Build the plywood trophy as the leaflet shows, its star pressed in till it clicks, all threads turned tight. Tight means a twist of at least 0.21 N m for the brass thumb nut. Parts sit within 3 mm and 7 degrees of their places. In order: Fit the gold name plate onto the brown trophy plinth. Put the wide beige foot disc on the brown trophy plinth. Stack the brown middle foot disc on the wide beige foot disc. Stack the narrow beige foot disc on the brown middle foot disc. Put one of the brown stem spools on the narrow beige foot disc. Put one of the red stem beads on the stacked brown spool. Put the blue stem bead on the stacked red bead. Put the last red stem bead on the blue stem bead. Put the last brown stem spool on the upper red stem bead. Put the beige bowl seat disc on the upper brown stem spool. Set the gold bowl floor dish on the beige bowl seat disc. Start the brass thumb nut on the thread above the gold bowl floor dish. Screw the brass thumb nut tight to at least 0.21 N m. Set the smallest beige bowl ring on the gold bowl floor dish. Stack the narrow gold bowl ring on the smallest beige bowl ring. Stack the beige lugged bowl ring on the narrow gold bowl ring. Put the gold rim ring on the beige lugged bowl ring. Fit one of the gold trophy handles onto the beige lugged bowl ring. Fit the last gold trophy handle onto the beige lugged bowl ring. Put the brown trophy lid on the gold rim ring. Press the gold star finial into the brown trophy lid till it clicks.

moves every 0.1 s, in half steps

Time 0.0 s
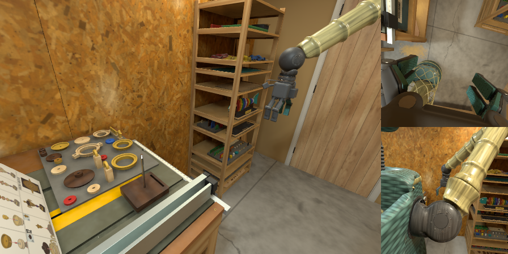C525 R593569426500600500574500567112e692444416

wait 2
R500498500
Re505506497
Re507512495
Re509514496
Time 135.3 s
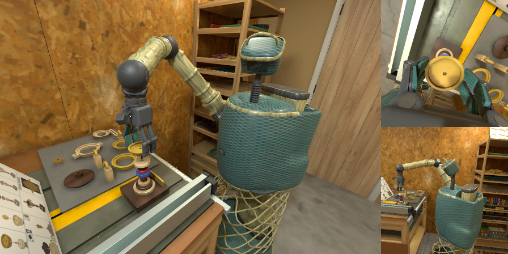C525 R457582378500600501419500559077e467505496

R502506500502498502500
R502512500e495504497
R502516498
R500516500
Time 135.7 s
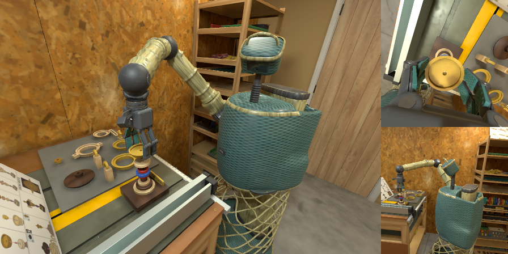C525 R457584378499600501419499558077e466505496

R502516500
R502516500
R500522500
R500528500
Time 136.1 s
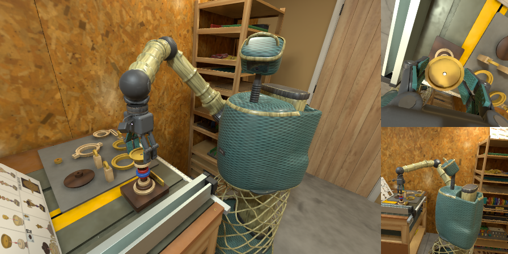C525 R457589378499600501419499558077e466506495

R500524500
R502516500
hold
R500502500500500500516
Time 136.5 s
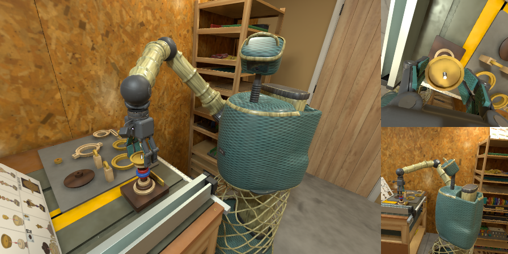C525 R457592378499600501419499558077e465507495

hold
hold
hold
hold
hold
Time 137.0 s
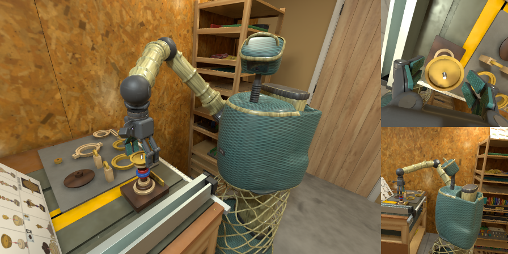C525 R457592378500600501419499558093e465507495

R500488498e500502502
R498474502e501498504
R477462509e501496515
R453458518500504500500e497500522
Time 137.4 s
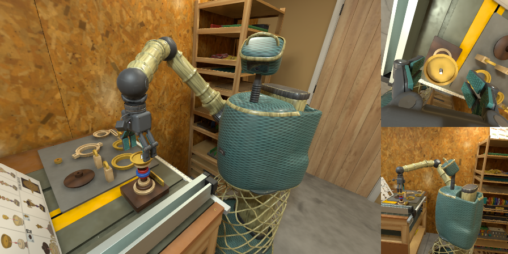C525 R455588379499600501419499558093e465506496

R425472526500508500500e488510526
R407492533500512500460e480516526
R402506536500514500460e476520525
R400512537500514502460e474522523
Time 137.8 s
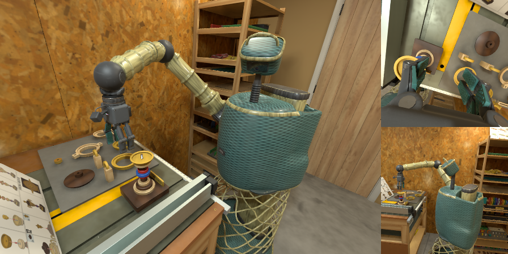C525 R437584386500600501424499565078e461510502

R400518537500514502464e475524519
R402520536500514500500e476526515
R402522536500514500500e475528513
R402524536502514502500e475528509
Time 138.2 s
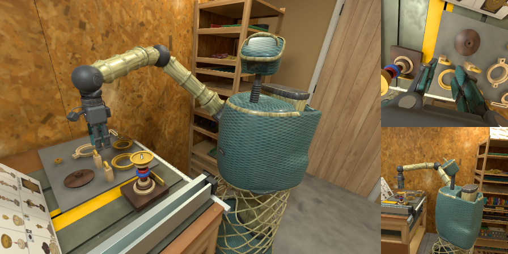C525 R412589395500600501432499574042e455516506

R402524536502514502500e476528507
R404526534500514502500e476530505
R404526534500514502500e477532503
R404528534500514502500e476534499
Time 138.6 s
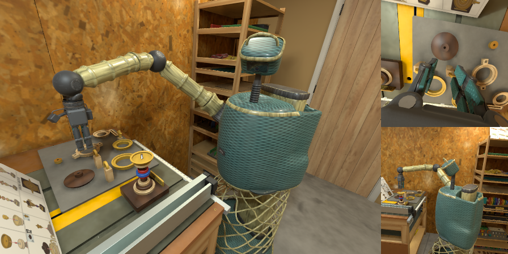C525 R391595403500600501440499580042e450523507

R404528534500516502500e474536496
R404532534500516500500
R407532533500514502500
R407534533500514502500
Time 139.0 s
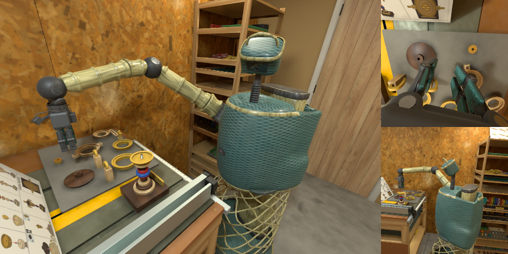C525 R370602411500600501450499587042e444531505

R409538533500514502500e473548484
R411542532500512502500e471552481
R420548529500510502500e474550480
R434548522502508502500e478548481
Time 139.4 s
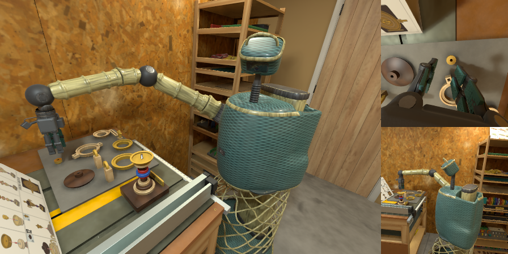C525 R351612418500600501458500591042e438542501

R461540512
R481530504
hold
R502502498
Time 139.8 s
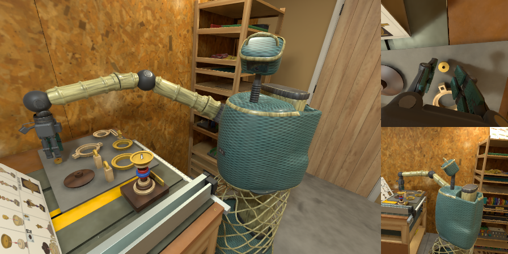C525 R347617419500600501459499591042e436548499

hold
hold
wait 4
R502500498
hold
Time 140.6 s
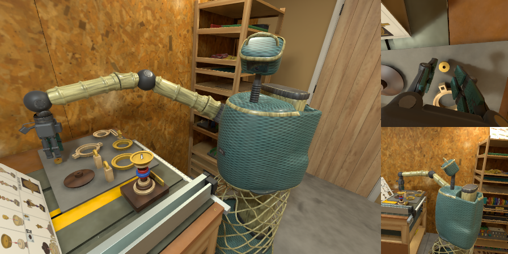C525 R347617419499600501459499591042e436547499

hold
hold
R500510498498500498500
R500524498
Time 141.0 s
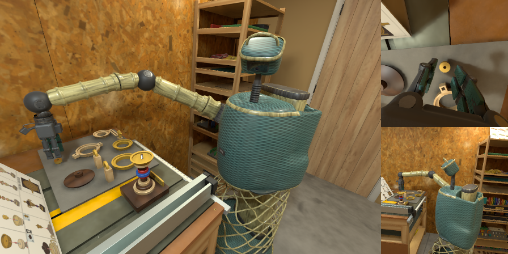C525 R348619419500600501459500591042e436548499

R498538500
R498540500
R500532500
R502520500
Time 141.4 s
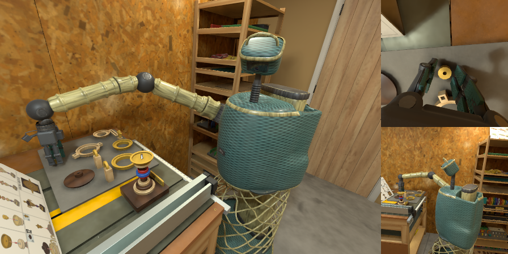C525 R347626419501600501459500591042e435551499

hold
hold
R500500500500502500460
R500500500500502500460
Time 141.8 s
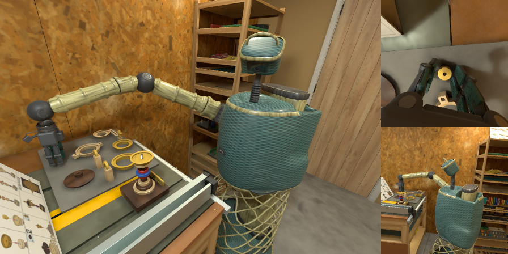C525 R347627419501600501459500591034e435551499

R500500498500500500460
hold
hold
hold
R502486500
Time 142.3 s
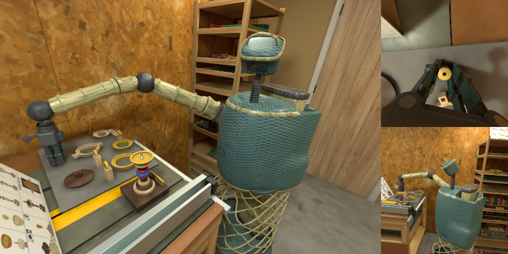C525 R347627419501600501459500591026e435551499

R504470499
R522450493500496500500e510476510
R545438483500490500500e515462516
R567436476500484500500e522450521
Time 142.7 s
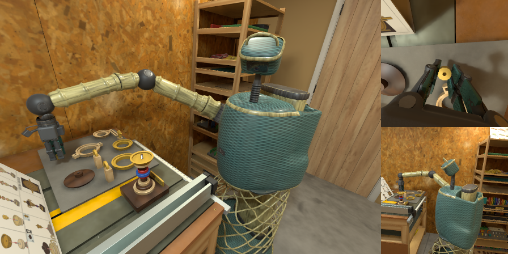C525 R350620417500600501457500590026e437546501

R582438471500478500500e524448522
R587446468500474498500
R591452467500470498500
R594458465500470498500
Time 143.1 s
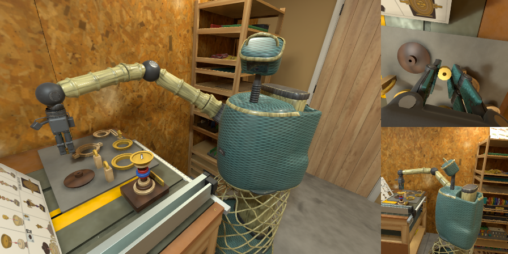C525 R370606410500600501440499580026e442534506

R596458464500472498500e521464515
R596462464500472498500
R596464464498472498500
R596464464498472498500
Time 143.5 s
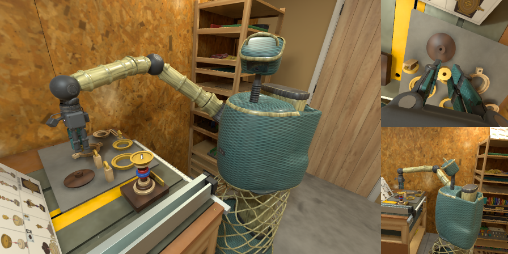C525 R391598403500600500424500565026e447526508

R598464464500470498500e518474500
R596466464500470498500e517478498
R596470464500472498500e518476494
R598468462500472500500e518476492
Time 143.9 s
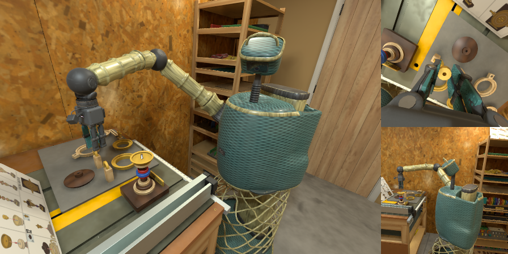C525 R409591396500600500413500550026e452520508

R598468462500472500500e519478488
R598470464500472498500e520480486
R596470464500470498500e518480483
R598472464500472498500e519480480
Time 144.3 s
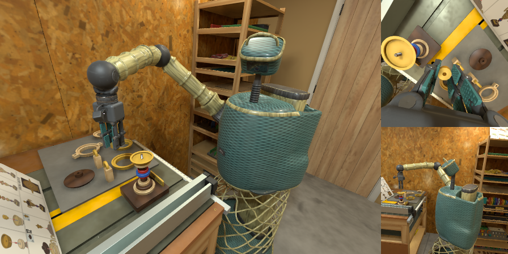C525 R431584388500600501405500530026e456515504

R598474464500474498500e519482478
R589480467500478498500e519484478
R578486470498486498500e517484477
R556496480498494500500e510490484
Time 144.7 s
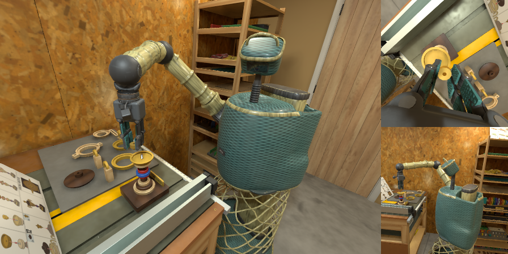C525 R453579380500600501401500511026e461511499

R533504489500498500500
R513506495
hold
hold
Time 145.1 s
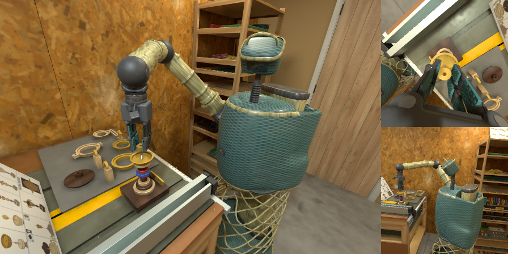C525 R457580378500600501401500511026e461510497

hold
hold
R502500500
R502504500
R500510500503498503500
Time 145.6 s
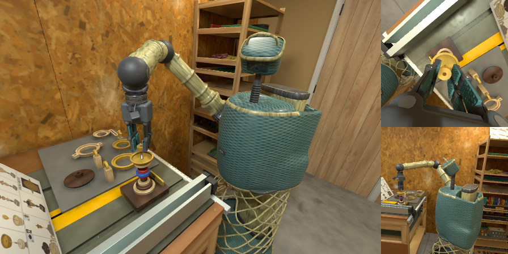C525 R457580378500600501401500510026e461510498

R498516500
R500518500502500502500
R500516500
R502514500
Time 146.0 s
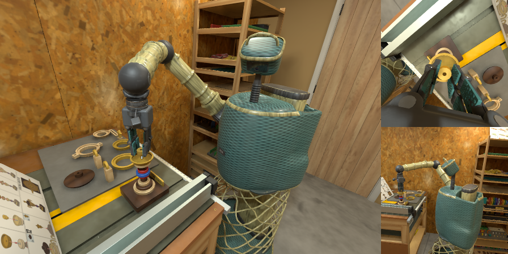C525 R457584378499600502401498510026e462510496

R502514500
R500514500
R500510500
hold
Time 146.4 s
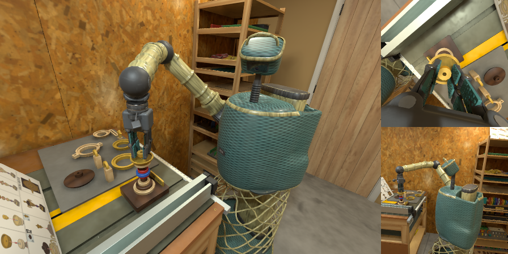C525 R457586378499600502401499510026e461511496

hold
R500504500500544500500e517484496
R500504500500590502500
R500504500500606502500e552452487
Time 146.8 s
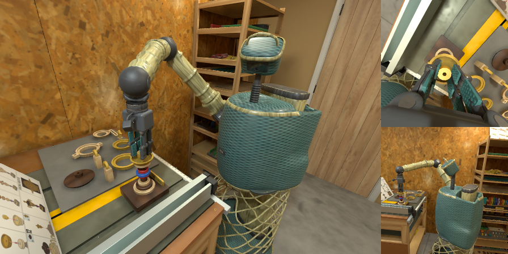C525 R457586378499600502409499541026e465506495

R500504500499606504500
R500504500499606504500e564452481
R502504500499608504500
R500504500502608502500e572454471
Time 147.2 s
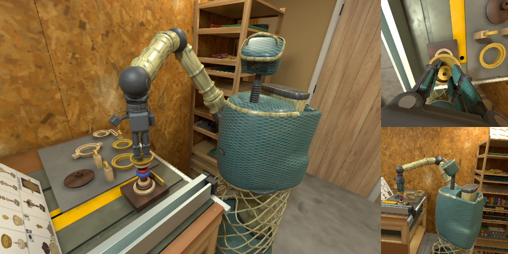C525 R457586378500600502475498597026e478496492

R500504500501608504500
R500504500501608504500e577458466
R500502500501608504500
R500502500499606504500e583468457
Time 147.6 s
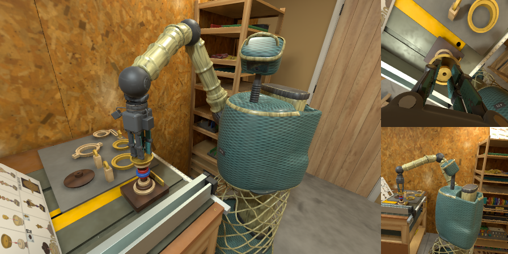C525 R457586378500600502543498590026e494488484

R502502500499608504500
R500502500499606504500e589476450
R500502500499606504500
R500502500501608504500e591486442
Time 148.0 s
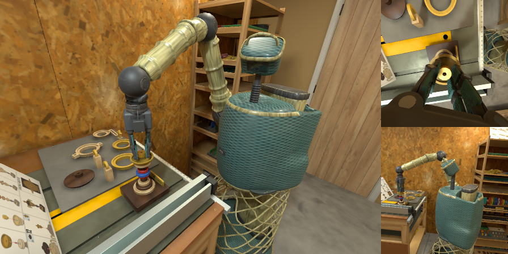C525 R457586378500600502598499521026e512483474

R502502500501602504500
R500502500501584504500
R500502500501560504500e555500463
R500502500501532504500
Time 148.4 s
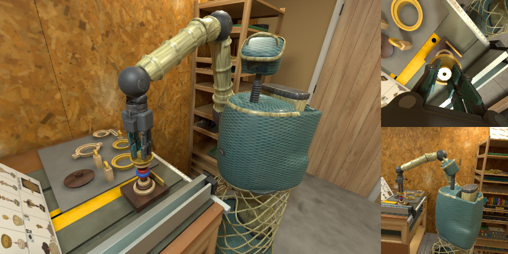C525 R457586378500600502594500466026e526482464

hold
hold
R500502500502500502514
hold
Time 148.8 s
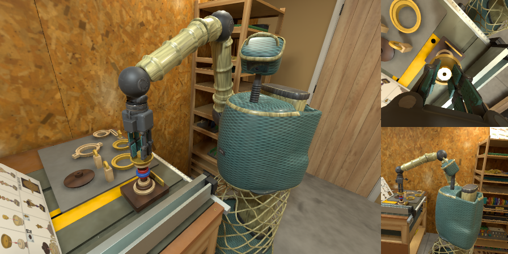C525 R457586378500600502593501464036e528482463

hold
hold
R502498500500496502500
R500498500500484500500
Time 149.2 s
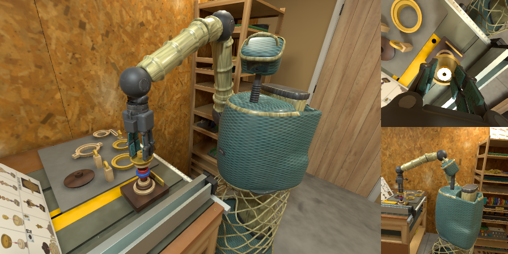C525 R457586378499600502594502467040e528482463

R500496500500466498500
R498496502500432498500e441498544
R500498502500400498500
R500500502500388498500e409510560
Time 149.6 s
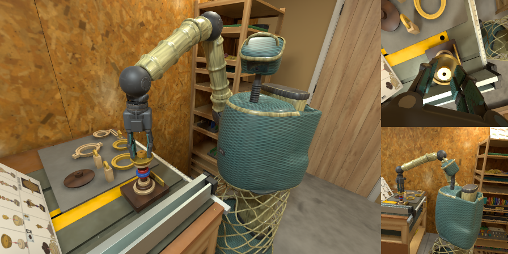C525 R457586379499600502597501524040e517482471

R500500498502386498500
R500498498503386497500e406524553
R500498500501386496500
R498500502501386496500e410534548
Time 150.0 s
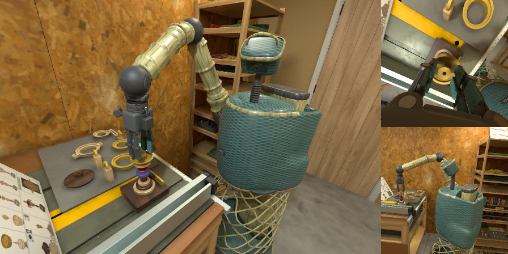C525 R457586379499600502544498590040e497487483

R500502500500386498500
R502502498500386498500e417544535
R502500498502386498500
R500500500503386497500e423552526
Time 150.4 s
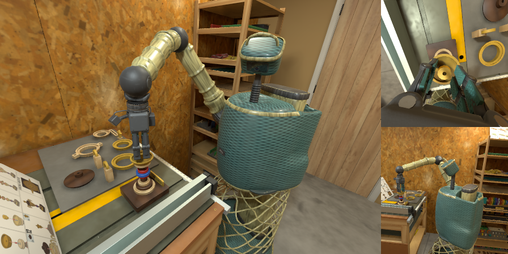C525 R457586378498600502460497592040e480495491

R500500500503386497500
R500502500501386496500e430556519
R500500500500386498500
R500502500502384498500e440556511
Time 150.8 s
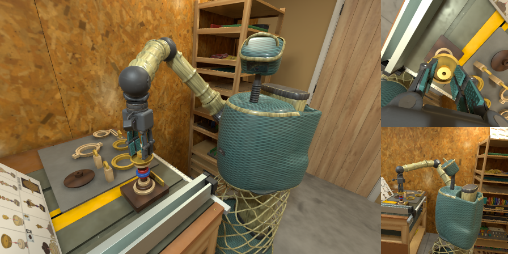C525 R457586378498600502404498529040e465507496

R502500498502386498500
R500502498503388497500e447556507
R500500500501390496500
R500502500500390498500e456554503
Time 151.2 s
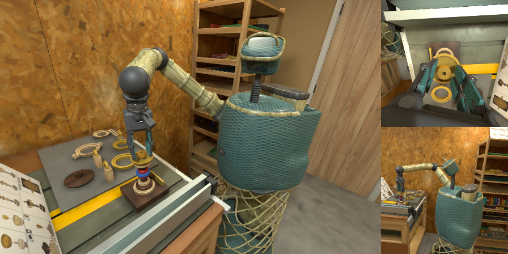C525 R457586378499600502415500447040e454519497

R502500500502392498500
R502500500502392498500e466550497
R500500498500392498500
R500502500501390496500e468552495
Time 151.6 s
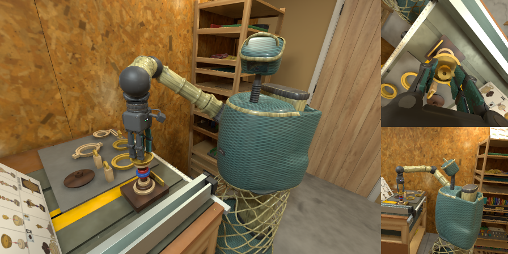C525 R457586378499600502481502402040e446530497

R500500500502390498500e469552493
R500502500502392498500
R502502500502392498500e477544493
R502500500500402498500
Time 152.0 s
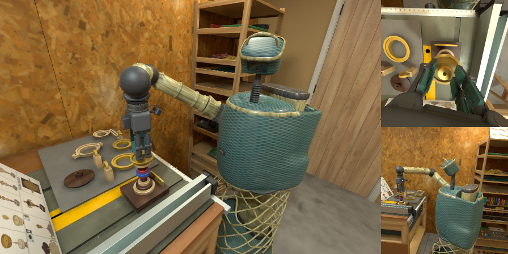C525 R457586378499600502559503419040e440540495

R500500500500422498500e485532493
R500500500500450498460
hold
R500500498500496500500
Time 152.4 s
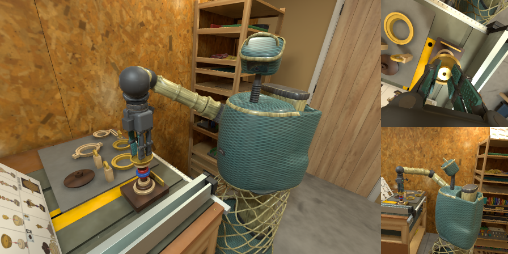C525 R457586378499600502581502441027e438545495

hold
R500500500500524500500
R500498500500566502500e511474505
R500498500500596502500
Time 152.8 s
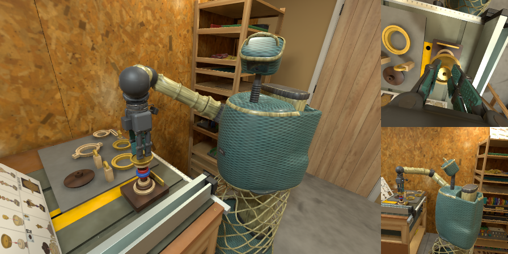C525 R457586378499600502558502418027e439542495

R500498500500608502500e523456507
R500498500499610504500e525456506
R500498500499610504500
R500498500499610504500e530448505
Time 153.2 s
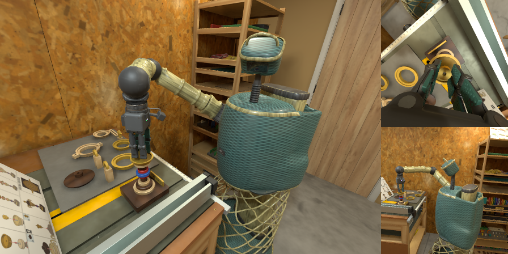C525 R457586378500600502479502402027e444533497

R500498500501610504500
R500498500499610504500e535448500
R500498500499610504500
R500498500499610504500e539448498
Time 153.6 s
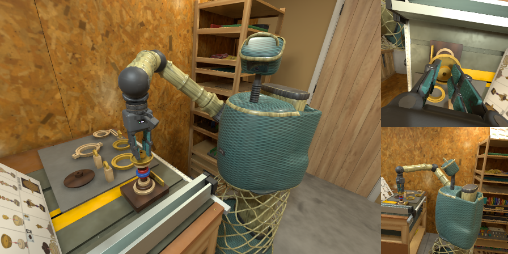C525 R457586378500600502414501449027e451522497

R500498500499610504500
R500498500499610504500e548446496
R500498500501608504500
R500498500501608504500e556446490
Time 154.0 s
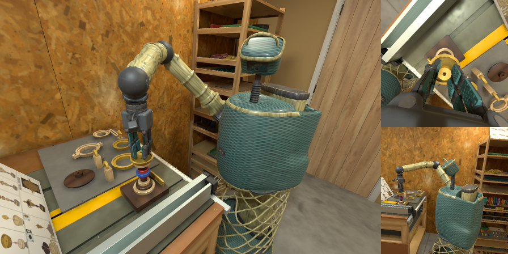C525 R457586378501600502404500529027e461511496

R500498500501608506500e556446488
R500498500501610506500
R500498500501610506500e570444481
R500498500501610504500
